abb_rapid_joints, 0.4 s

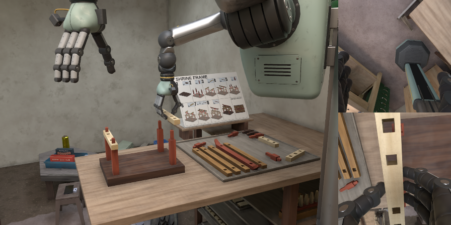R joints 99 44 -113 94 -72 5 92, 554 -281 228, 1 1 -100, 67 74 1, 21, tips 0 -20 144, 23 18 147, 0 18 146, -23 18 147. L joints -15 138 28 121 -67 41 -121, 430 316 485, 0 0 -100, 0 -100 0, 126, tips 0 76 145, 23 -74 147, 0 -74 147, -23 -74 147. Torso joints 926. Base. Camera -62 863 559, 46 -86 -24, -89 -46 -3
T_ROB_R: MoveAbsJ [99.1,44.2,-113.3,94.1,-71.7,5.2,91.8], vmax, fine, tool0;
T_ROB_R: g_MoveTo 20.8;
T_ROB_R: Set_thumb [0.0,-20.2,144.4];
T_ROB_R: Set_index [23.0,18.2,146.5];
T_ROB_R: Set_middle [0.0,18.3,146.3];
T_ROB_R: Set_ring [-23.0,18.1,146.6];
T_ROB_L: MoveAbsJ [-14.7,137.5,28.4,121.3,-66.8,40.8,-121.4], vmax, fine, tool0;
T_ROB_L: g_MoveTo 126.1;
T_ROB_L: Set_thumb [0.0,75.7,144.9];
T_ROB_L: Set_index [23.0,-74.1,146.5];
T_ROB_L: Set_middle [0.0,-74.1,146.5];
T_ROB_L: Set_ring [-23.0,-74.1,146.5];
Set_torso [925.9];
Set_base [0.0,0.0,0.0];

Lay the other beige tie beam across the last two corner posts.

T_ROB_R: MoveAbsJ [96.4,41.2,-113.4,89.6,-69.8,4.8,90.7], vmax, fine, tool0;
T_ROB_R: g_MoveTo 6.2;
T_ROB_R: Set_thumb [0.0,-4.1,138.4];
T_ROB_R: Set_index [23.0,8.4,143.5];
T_ROB_R: Set_middle [0.0,9.6,143.8];
T_ROB_R: Set_ring [-23.0,8.3,143.6];
T_ROB_L: MoveAbsJ [-14.6,137.5,28.4,121.4,-66.8,40.8,-121.4], vmax, fine, tool0;
Set_base [0.1,0.0,0.0];
